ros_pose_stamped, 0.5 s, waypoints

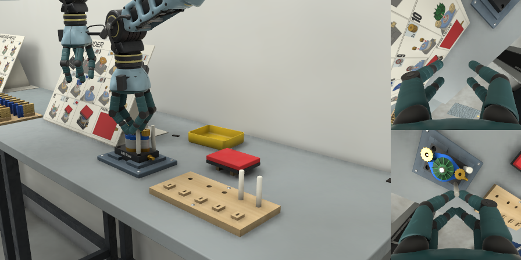R 333 -98 993, 1 -1 -100, 49 -87 1, 3, tips 18 -8 131, 19 12 132, -19 5 130, -19 -6 130. L 374 191 1069, 0 0 -100, -79 -61 0, 44, tips 19 30 131, 19 -30 131, -19 -31 131, -19 30 131. Base. Camera -198 -835 1258, 67 68 -29, 71 -70 -1
right_pose: {position: {x: 0.3333, y: -0.0981, z: 0.9927}, orientation: {x: 0.967, y: 0.256, z: 0.005, w: 0.006}}
right_gripper: {position: 0.0034}
right_thumb: {thumb_x: 0.0182, thumb_y: -0.0080, thumb_z: 0.1315}
right_index: {index_x: 0.0186, index_y: 0.0116, index_z: 0.1318}
right_middle: {middle_x: -0.0186, middle_y: 0.0052, middle_z: 0.1301}
right_ring: {ring_x: -0.0186, ring_y: -0.0060, ring_z: 0.1301}
left_pose: {position: {x: 0.3738, y: 0.1907, z: 1.0692}, orientation: {x: 0.897, y: -0.442, z: 0.001, w: 0.001}}
left_gripper: {position: 0.0445}
left_thumb: {thumb_x: 0.0186, thumb_y: 0.0303, thumb_z: 0.1309}
left_index: {index_x: 0.0186, index_y: -0.0304, index_z: 0.1312}
left_middle: {middle_x: -0.0186, middle_y: -0.0308, middle_z: 0.1314}
left_ring: {ring_x: -0.0186, ring_y: 0.0301, ring_z: 0.1311}
base: {forward: 0.0000, left: 0.0000, turn_left: 0.000}

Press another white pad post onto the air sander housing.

right_pose: {position: {x: 0.3321, y: -0.0994, z: 0.9903}, orientation: {x: 0.966, y: 0.256, z: 0.015, w: 0.015}}
right_gripper: {position: 0.0000}
right_thumb: {thumb_x: 0.0183, thumb_y: 0.0023, thumb_z: 0.1266}
right_index: {index_x: 0.0186, index_y: -0.0074, index_z: 0.1228}
right_middle: {middle_x: -0.0186, middle_y: -0.0060, middle_z: 0.1243}
right_ring: {ring_x: -0.0186, ring_y: 0.0052, ring_z: 0.1243}
left_pose: {position: {x: 0.3737, y: 0.1907, z: 1.0692}, orientation: {x: 0.897, y: -0.442, z: 0.001, w: 0.000}}
left_gripper: {position: 0.0440}
left_thumb: {thumb_x: 0.0186, thumb_y: 0.0296, thumb_z: 0.1309}
left_index: {index_x: 0.0186, index_y: -0.0303, index_z: 0.1313}
left_middle: {middle_x: -0.0186, middle_y: -0.0311, middle_z: 0.1313}
left_ring: {ring_x: -0.0186, ring_y: 0.0301, ring_z: 0.1312}
base: {forward: 0.0002, left: -0.0002, turn_left: 0.000}
